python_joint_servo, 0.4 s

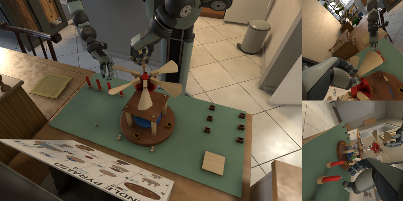R joints 110 69 47 123 10 2 -124, 470 -177 114, 45 11 -89, 26 93 25, 27, tips 13 20 105, 20 59 105, 5 59 105, -9 34 56. L joints 146 -7 -5 85 -51 -30 -24, 535 41 299, -3 -1 -100, -42 91 0, 7, tips 12 -30 105, 20 -50 105, 5 -49 105, -9 -36 47. Torso joints 729. Base. Camera 968 244 646, -61 -25 -75, -36 93 -2
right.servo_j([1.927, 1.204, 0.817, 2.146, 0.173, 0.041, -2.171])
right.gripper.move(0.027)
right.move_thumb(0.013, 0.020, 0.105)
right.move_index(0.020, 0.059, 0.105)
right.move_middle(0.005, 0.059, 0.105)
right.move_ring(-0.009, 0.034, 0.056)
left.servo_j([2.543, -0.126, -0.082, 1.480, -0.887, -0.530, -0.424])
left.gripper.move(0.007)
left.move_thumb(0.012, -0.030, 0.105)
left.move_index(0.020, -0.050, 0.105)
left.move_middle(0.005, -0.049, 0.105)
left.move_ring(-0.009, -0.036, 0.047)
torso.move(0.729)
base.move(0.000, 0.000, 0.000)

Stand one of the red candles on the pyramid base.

right.servo_j([1.927, 1.203, 0.818, 2.145, 0.172, 0.041, -2.171])
right.gripper.move(0.026)
right.move_thumb(0.013, 0.019, 0.105)
left.servo_j([2.528, -0.110, -0.081, 1.462, -0.903, -0.550, -0.434])
left.gripper.move(0.000)
left.move_thumb(0.013, -0.042, 0.101)
left.move_index(0.019, -0.045, 0.103)
left.move_middle(0.004, -0.043, 0.102)
